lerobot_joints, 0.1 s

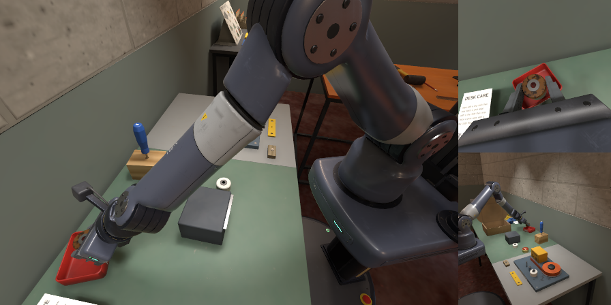R joints -8 62 73 -91 16 -74, 740 33 84, 71 -18 -68, -24 -97 0, 45. Torso joints 541. Base. Camera 485 276 534, -15 -72 -68, -98 17 3
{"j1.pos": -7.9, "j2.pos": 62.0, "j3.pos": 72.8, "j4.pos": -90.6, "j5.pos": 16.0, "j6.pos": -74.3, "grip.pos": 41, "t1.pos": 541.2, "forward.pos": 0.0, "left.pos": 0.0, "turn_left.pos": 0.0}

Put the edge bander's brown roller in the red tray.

{"j1.pos": -7.9, "j2.pos": 61.9, "j3.pos": 73.0, "j4.pos": -91.1, "j5.pos": 16.0, "j6.pos": -73.8, "grip.pos": 36, "t1.pos": 541.2, "forward.pos": 0.0, "left.pos": 0.0, "turn_left.pos": 0.0}
